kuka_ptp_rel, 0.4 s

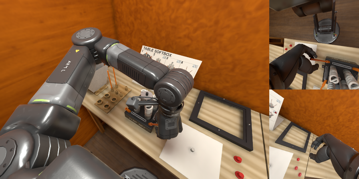R joints 104 61 -72 122 -106 102 -109, 426 -265 1141, 0 0 -100, 96 -27 0, 20, tips 15 29 124, 24 64 125, 6 64 125, -10 40 66, -21 40 59. L joints 105 27 -93 129 99 -80 -40, 293 65 1003, 47 29 -83, 63 55 55, 21, tips 15 -29 124, 24 -65 126, 6 -65 125, -10 -40 66, -22 -39 60. Torso joints 301. Base. Head 30 43. Camera 80 41 1394, 60 37 -71, 50 -86 -2

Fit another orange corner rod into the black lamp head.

R: PTP_REL {A1 0.14, A2 -0.12, A3 0.05, A4 -0.08, A5 0.08, A6 0.14, A7 0.00}
L: PTP_REL {A1 5.09, A2 0.27, A3 3.18, A4 -1.53, A5 7.26, A6 0.13, A7 11.77}
L: GRIP(19.2)
L: SET_thumb({thumb_x 0.1, thumb_y 2.2, thumb_z 1.1})
L: SET_index({index_x 0.2, index_y -0.6, index_z 0.0})
L: SET_middle({middle_x 0.0, middle_y -1.0, middle_z 1.0})
SET_torso({t1 -0.8})
